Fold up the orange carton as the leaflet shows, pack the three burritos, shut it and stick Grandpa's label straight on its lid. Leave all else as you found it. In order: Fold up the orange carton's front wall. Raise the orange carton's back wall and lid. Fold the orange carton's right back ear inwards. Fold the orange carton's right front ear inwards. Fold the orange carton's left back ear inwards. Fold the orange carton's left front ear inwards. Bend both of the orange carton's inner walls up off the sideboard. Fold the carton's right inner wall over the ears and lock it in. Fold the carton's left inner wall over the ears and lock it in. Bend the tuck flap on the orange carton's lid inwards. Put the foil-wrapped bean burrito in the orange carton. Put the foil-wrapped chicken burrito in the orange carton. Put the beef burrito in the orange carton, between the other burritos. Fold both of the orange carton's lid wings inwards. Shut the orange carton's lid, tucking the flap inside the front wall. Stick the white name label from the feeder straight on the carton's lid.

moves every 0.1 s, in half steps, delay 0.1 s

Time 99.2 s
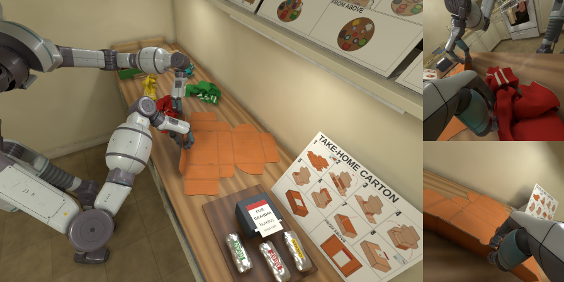C545 R470682432513599500599487498000t521548652i531565653m506567653e412667325 L453693509501600500499500600026t521465653i530419654m506419654e350650565

hold
hold
hold
Rt499523491
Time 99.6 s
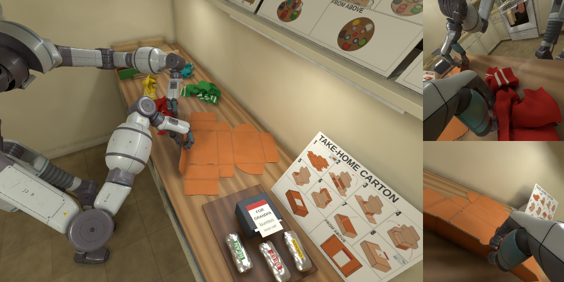C545 R470682432513599500599487498000t521548652i531565653m506567653e412667325 L448693507501600500499500600026t521465653i530419654m506419654e347649567

L502488502
L510460504
L520432502
L530416496
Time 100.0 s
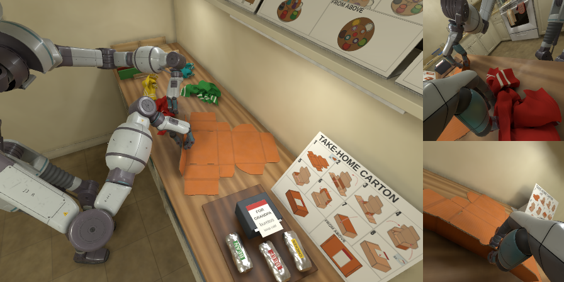C545 R470682432513599500599487498000t521548652i531565653m506567653e412667325 L449689508500600499499501600026t521465653i530419654m506419654e348648567

L542416486
L554422474500502502500
L568440460500502506500
L582466448500502508500
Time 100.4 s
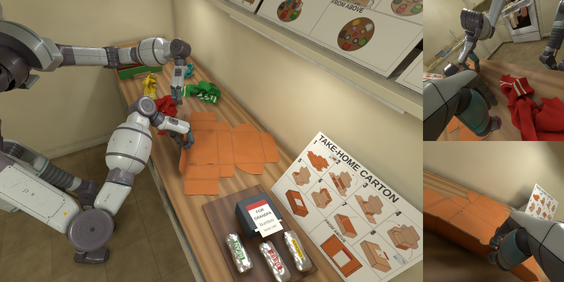C545 R470682432513599500599487498000t521548652i531565653m506567653e412667325 L457672505500600499499501600026t521465653i530419654m506419654e359646564

L590490443502500510500
L592500441502500510500
L590500439500502510500
Rt500523490 L590502439500502508500e596480423
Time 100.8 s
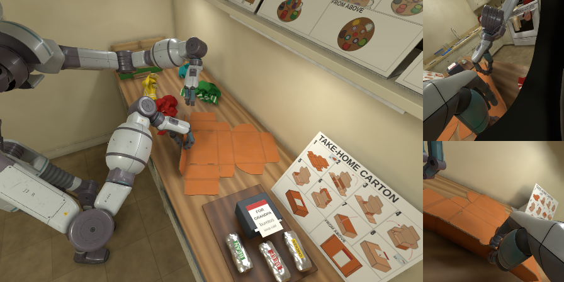C545 R470682432513599499599487498000t521548652i531565653m506567653e412667325 L475668494493600499500501600026t521465653i530419654m506419654e382646550

L592504439502500508500
L592502441502500508500
L592504439500502508500
L592504439500502508500
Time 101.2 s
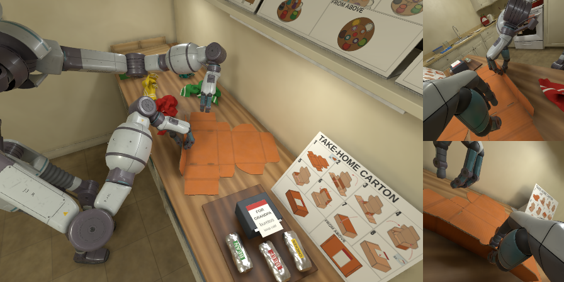C545 R470682432513599499599487498000t521548652i531565653m506567653e412667325 L493668481485599499501501600026t521465653i530419654m506419654e402641532

L586510435502502508500
L576516426502502506500
L560530416502500504500
L539542410
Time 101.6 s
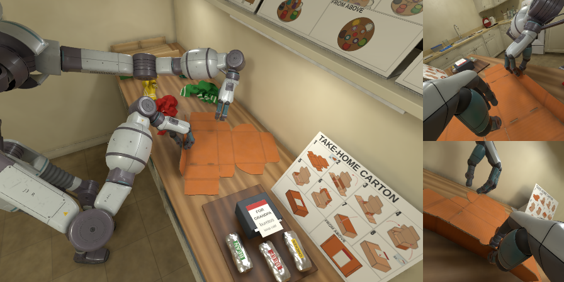C545 R470682432513599499599487498000t521548652i531565653m506567653e412667325 L511669468478597499503502600026t521465653i530419654m506419654e420631508

L519552408
L507558410
L502550428
L500526460
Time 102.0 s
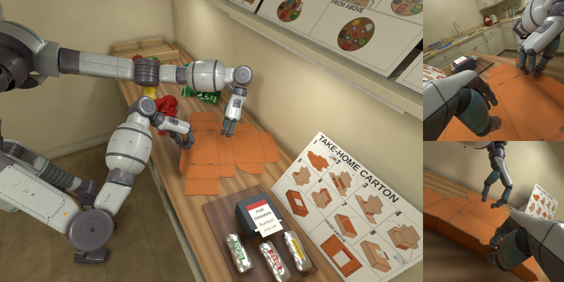C545 R470682432513599500599487498000t521548652i531565653m506567653e412667325 L516679449477597500503501600026t521465653i530419654m506419654e425631492

hold
hold
L500502502
Rt501523490i498485493 Lt500501501i500498501
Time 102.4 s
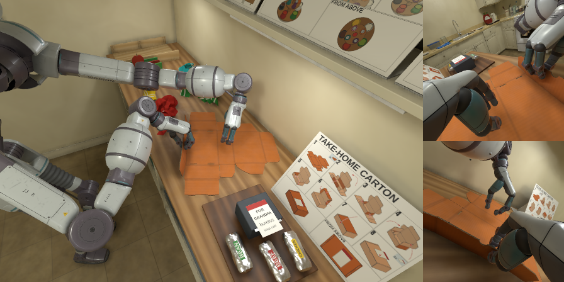C545 R470682432513599500599487498000t521548652i531565653m506567653e412667325 L516682444477597500503501600026t521465653i530419654m506419654e425632489

Lt499510502i498487503m501509493
Lt500527503i496471503m502522475
Lt500538500i494463499m502525455
Lt501538497i493465495m500516450
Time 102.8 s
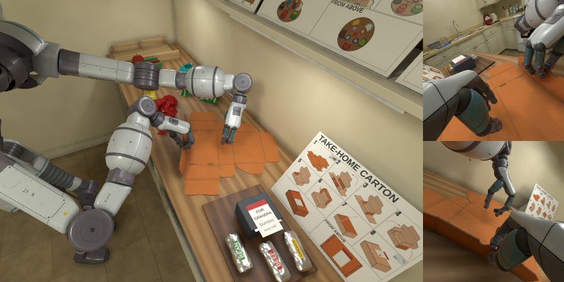C545 R470682432513599500599487498000t521548652i530565653m506567653e412667325 L516682444478597500502501600037t521475655i528405658m508429645e425633489

Lt501525496i498477495m501506465
Li497490497
Lm501500494
hold
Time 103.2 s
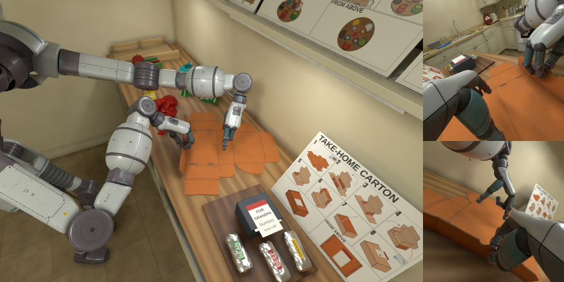C545 R470682432513599500599487498000t521548652i530565653m506567653e412667325 L516682444478597500502501600084t522512652i524371653m508445595e425633489

hold
L500522502t500498501i499507502e498504506
L500544504500498500500t499495501e496512502
L498556506500496500500t500497501i500504502
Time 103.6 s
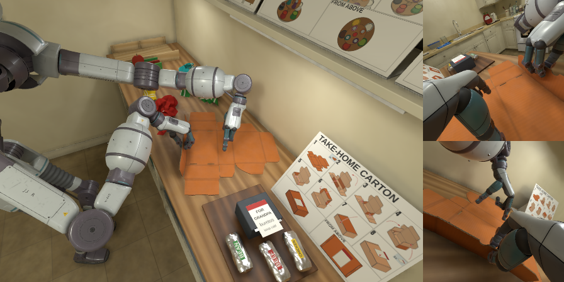C545 R470682432513599500599487498000t521548652i530565653m506567653e412667325 L516685444478597500502501600082t522513652i522374654m509445593e425633490

L500550504t500490502i500509502m500500499
L500544504500498500500t500499500i500501500m500500501
R502496500500500502500 L500534500t500499500m500500501
R516476498500494510500 L498530500t499487503i500507501m500500498
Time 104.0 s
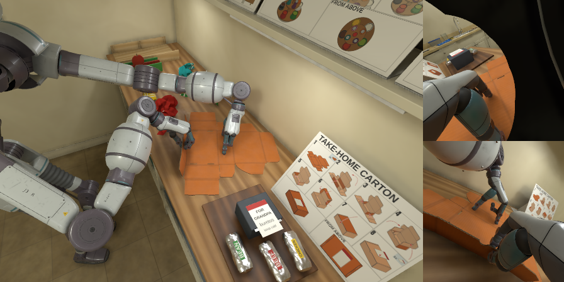C545 R469682432513599500599487498000t522548652i530565653m506567653e412667325 L516693445478597500500500600074t522509653i522384656m509445593e424636489

R534454498500490518500 Lt500474504i501518502m500501496
R544440498502492524500 L500530504t500471504i501521502
R546438498502496526500e540454524 Lt500469503i501523501m500500496
R550438500500498524500 Lt500470503i501518500m500500496
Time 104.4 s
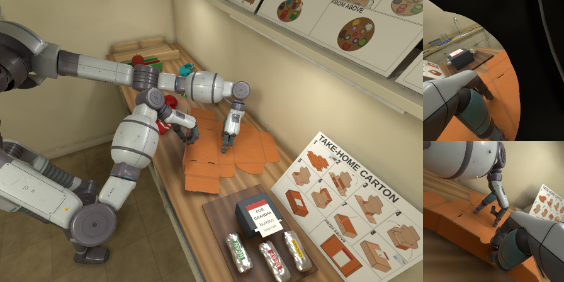C545 R474673432500600500600500503000t522548652i530565653m506567653e416662327 L516692444478598499500501600062t523504655i522395658m509446589e424635488

R554440500500500524500 Lt500474502m500500496
R558446500500500524500 Lt499479501i500506499m500500496
R564450500500500522500e538446536
R568454500500500522500e542426524 Lt499483501i500502499m500500496
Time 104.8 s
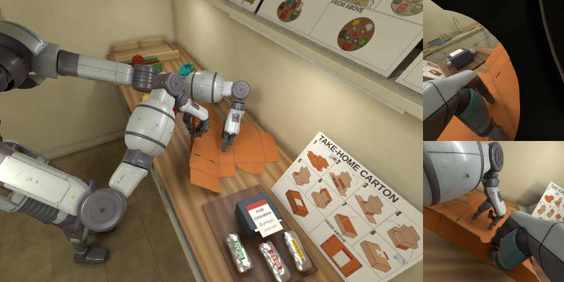C545 R483661433483598499598517504000t522549652i530566653m506567653e424653335 L516692445479598500500500600051t523496656i523405659m509446584e424635488

R566460500500500520500e542412514 Lt499484501i500501499m500500496
R550466500502500512500t503524490i499486494e530432506 Lt499488501i501499500
R522482502502500500500e512466494 Lt499489501i501497500m500499498
R476516502502502484500e492504462 Lt499490500i501496499m500498498
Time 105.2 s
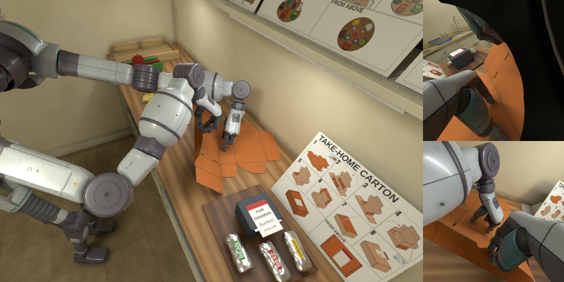C545 R492656432470596499595530504000t520547652i530565653m506566653e431639338 L517692444479598500500500600047t523493656i522406659m509446580e425635488

R438542500502502472500e474534440
R418572500502500466500e458558436 Li501498499
R426578502500498466500 Li500497499
R456554504500498478500 Lt499493501i500495499
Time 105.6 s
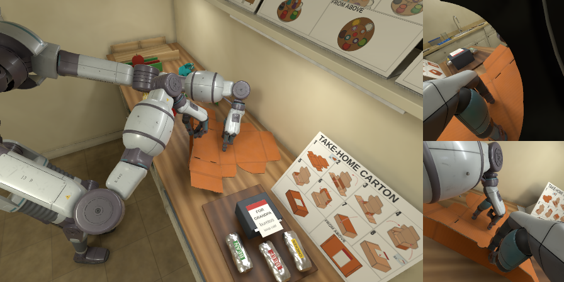C545 R480665432490600500599510503000t520548652i530565653m506567653e426645328 L517692444479598501500499600048t523493656i522406659m509444579e424635488

Lt499494501i500493499
Lt499496501i500491499
R504506504 Lt499495500i500492499
Lt499493500i500495499
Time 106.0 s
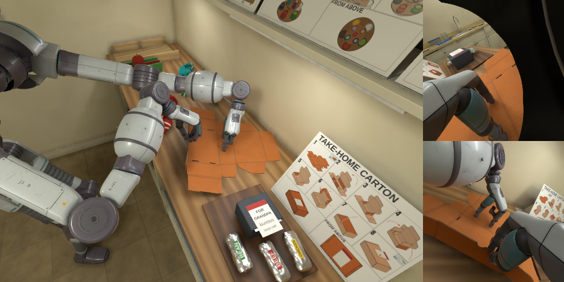C545 R476669432497600500600503503000t520548652i530565653m506567653e423649324 L517692444479598501500499600047t523492657i522406659m509444578e424635488

L496536504t499498500i500490499m500500502
Lt499509499i500478498m500501504
Lt499518497i500469495m500502512
R502506504500500500500 L496532502t499520496i500467494m500501507
R496518504500500496500 L498510508t499522495i500475494m500500508
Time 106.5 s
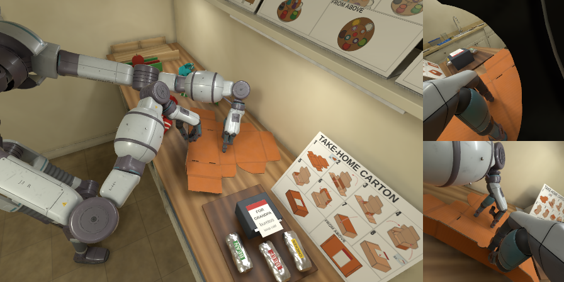C545 R476669432497600500600503503000t520548652i530565653m506567653e423650324 L516692444479598501500499600056t522494656i522391658m509445583e424635488

R488532504500500490500 L500480512t499512497i500490497m500500505
R484538504500500488500 L498448506496498500500t499497499i499502499
R480534498502500486500 L494428508498496500500t500489501i500513502
R480538498502500486500 L484444526500484498500t500486501i500514501
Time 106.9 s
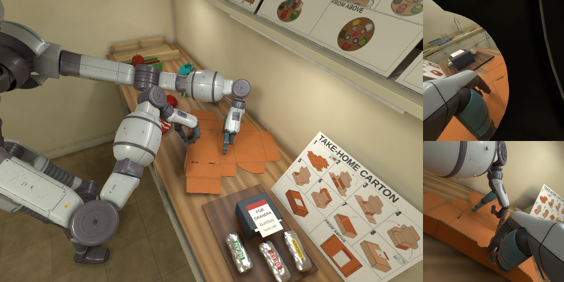C545 R474674433502600500600498503000t520548652i530565653m506566653e421653323 L516688445478598499500501600082t521512652i522373653m509446592e424636491

R482540498500500486500 L478470544502470496500t500488500i500507500e453536600
R492530502 L474488560504462494500t500495500i500506500
Rt504522491i499485493m501494497 L474490564502462494500t500496500i500504500
L474492562502462494500t500491501i500513501m500500499
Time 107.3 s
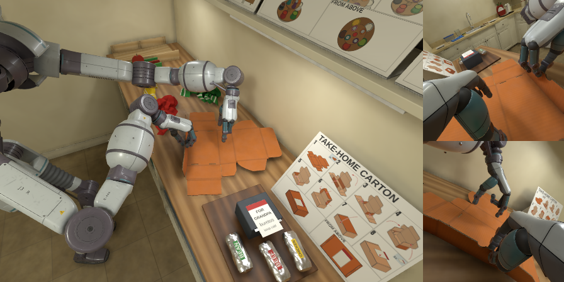C545 R471679432512599501599488503000t520548652i530565653m506567653e417657320 L512679453482598498482498598060t521496653i522387654m509446593e416641509

R502518500 L474494560502462494500t500499500i500502500m499500500
L474492558502462494500t500500499
L474492560504462494500t500503500m500500501
L474490560504464494500t500501500
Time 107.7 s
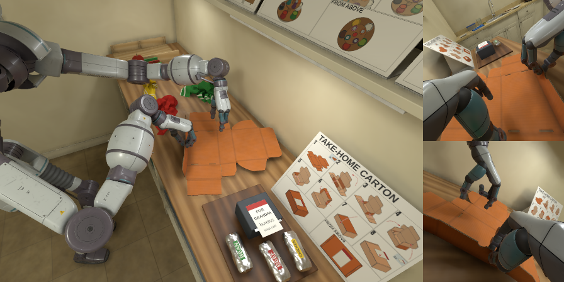C545 R471679432512599501599488503000t520548652i530565653m507567653e417657320 L507677465487599497456497590054t521493653i522392655m508446592e402647527

L476490558502464494500i500499500
L476492558502464494500
L476492558504462494500e438498562
L474492558504462492500
